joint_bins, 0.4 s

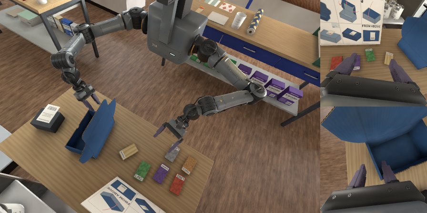R joints 79 35 -70 74 -81 11 -146, 588 -148 140, 2 50 -87, 100 5 5, 46. L joints 59 77 -62 122 -38 -27 -79, 574 306 199, 79 -21 -57, -26 -97 0, 94. Torso joints 355. Base. Camera 853 360 944, -51 -20 -84, -53 84 12

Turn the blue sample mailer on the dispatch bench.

155 97 81 89 124 159 90 124 127 128 127 128 129 127 127 255 130 128 128 128
